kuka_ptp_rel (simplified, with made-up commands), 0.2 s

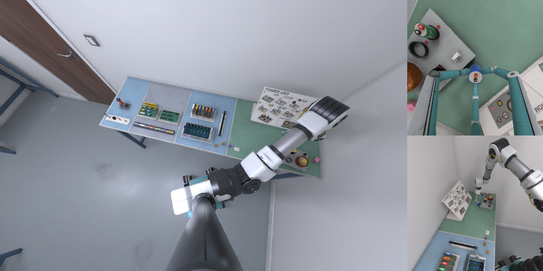R joints -33 129 -66 96 30 30 99, 201 -744 905, 0 0 -100, 94 -35 0, 28, tips 0 -19 198, 18 11 199, -18 12 199. Torso joints 428. Base. Camera 35 -30 1927, 35 -9 -93, -27 -96 -1

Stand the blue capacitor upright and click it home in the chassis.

PTP_REL {A1 3.54, A2 2.81, A3 -4.14, A4 3.67, A5 1.44, A6 -0.01, A7 0.79}
GRIP(13.5)
